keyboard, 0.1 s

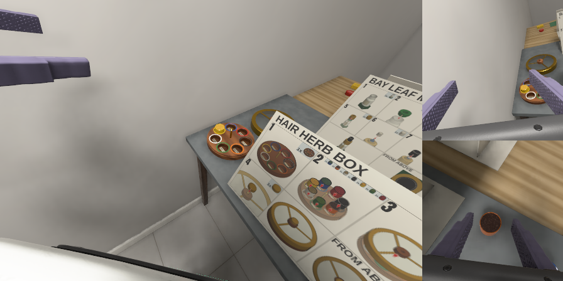R 868 445 133, 34 81 47, 81 0 -59, 68. L -237 70 259, 53 29 79, 76 25 -60, 128. Base. Camera 519, 0 74 67, 100 0 0

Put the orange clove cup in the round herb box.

R> f9 w2
